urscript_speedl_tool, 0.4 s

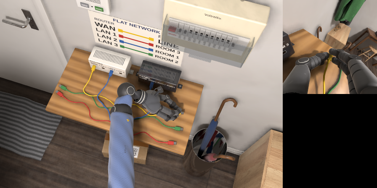R 151 1377 529, 82 56 -10, 10 -31 -95, 2, tips 0 -13 177, 15 6 176, -15 16 179. Base. Camera 1432, 0 91 40, 100 0 0

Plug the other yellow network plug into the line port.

speedl(in_tool([0.002, 0.024, -0.015, 0.12, 0.06, -0.11]), a=5)
rq_move(255)
set_thumb([0.000, 0.000, 0.000])
set_index([0.000, 0.000, 0.000])
set_middle([0.000, 0.000, 0.000])
set_base([0.000, 0.000, 0.000])
